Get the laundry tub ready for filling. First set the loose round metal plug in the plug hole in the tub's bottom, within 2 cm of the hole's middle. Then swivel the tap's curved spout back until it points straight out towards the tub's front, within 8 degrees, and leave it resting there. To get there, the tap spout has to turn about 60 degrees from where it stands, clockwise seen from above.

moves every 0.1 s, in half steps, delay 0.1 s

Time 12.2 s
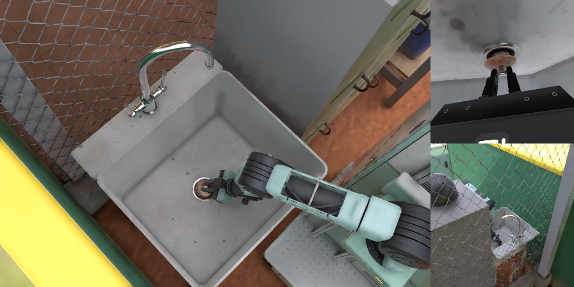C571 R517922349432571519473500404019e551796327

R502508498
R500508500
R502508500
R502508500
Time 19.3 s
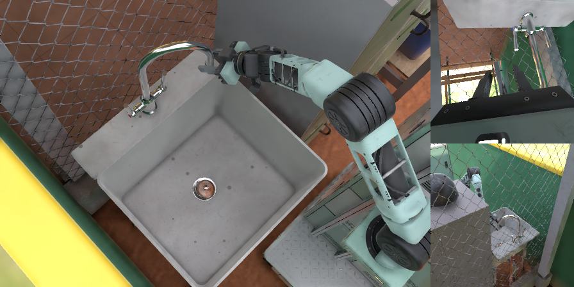C571 R512797410429561536455500411045e583701336

hold
R502498498500500500500
hold
hold
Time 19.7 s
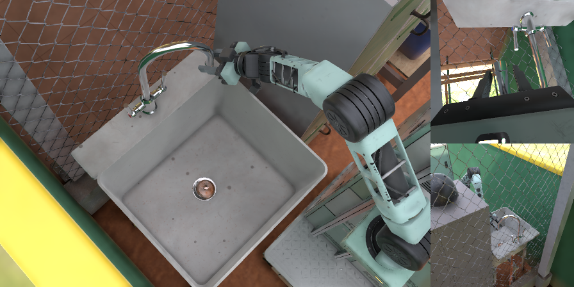C571 R512797410429560536455500411028e582701335

hold
hold
R502498500500500500495
R502498500500500500504
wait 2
R506498487500502500500
R509498471500504500500
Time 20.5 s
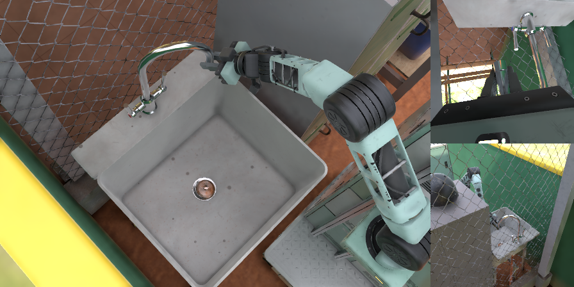C571 R512797410429560536455500411023e582700335

R510498451500506500500
R509498439500506500500
R504498430500506500500
R498498427500506500500
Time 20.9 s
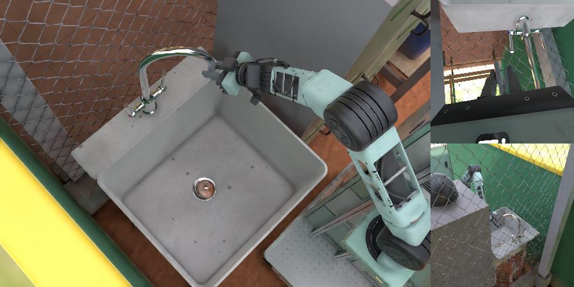C571 R514797400431560540450500414023e580696326

R493498425500508500500
R486498426500508500500
R480498429500508500500
R474500431500506500506
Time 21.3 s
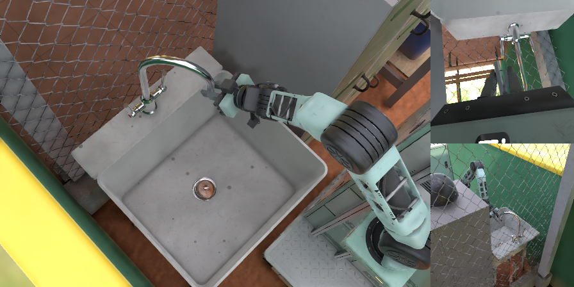C571 R513797385434560545444500417023e576692313

R468500432500506500504
R463500435500508500500
R463500441500508500500
R462500447500506500500
